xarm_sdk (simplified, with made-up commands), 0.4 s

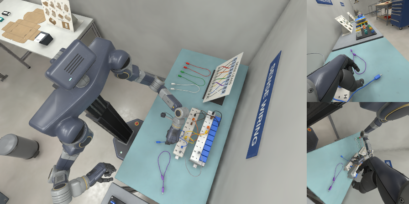R 281 -303 347, 56 10 -82, -18 98 0, 14, tips 15 26 124, 15 68 125, 6 43 74, -10 40 66, -22 39 59. L 423 12 113, -28 -16 -95, -27 96 -8, 14, tips 15 -26 124, 15 -67 126, 6 -43 74, -10 -40 66, -21 -39 60. Base. Camera 574 -203 1222, -29 35 -89, 89 44 -12
right.set_servo_cartesian([281.0, -303.2, 347.4, -180.0, 34.9, -169.8])
right.set_gripper_position(127)
right.move_thumb(15.1, 26.3, 124.3)
right.move_index(15.5, 67.9, 125.3)
right.move_middle(6.1, 43.3, 74.2)
right.move_ring(-9.6, 40.5, 66.0)
right.move_little(-21.6, 39.2, 59.5)
left.set_servo_cartesian([422.7, 11.9, 113.2, -175.1, -18.3, -166.0])
left.set_gripper_position(124)
left.move_thumb(15.0, -26.0, 124.1)
left.move_index(15.3, -66.6, 125.5)
left.move_middle(5.9, -43.4, 73.8)
left.move_ring(-10.1, -40.2, 65.8)
left.move_little(-21.2, -39.3, 59.9)
base.move(0.0, 0.0, 0.0)

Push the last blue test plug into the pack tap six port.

right.set_servo_cartesian([281.0, -303.1, 347.4, -180.0, 34.9, -169.8])
right.set_gripper_position(125)
right.move_thumb(15.3, 25.9, 124.2)
right.move_index(15.4, 67.6, 125.1)
right.move_middle(6.1, 43.2, 74.2)
right.move_ring(-9.7, 40.4, 65.7)
right.move_little(-21.1, 39.3, 59.1)
left.set_servo_cartesian([410.2, 8.5, 83.9, -178.5, -34.4, -159.8])
left.set_gripper_position(126)
left.move_thumb(15.1, -25.9, 124.1)
left.move_index(15.1, -67.0, 125.5)
left.move_middle(5.7, -43.4, 73.9)
left.move_ring(-10.1, -40.3, 65.7)
left.move_little(-21.7, -39.3, 59.3)
base.move(0.0, 0.1, 0.0)
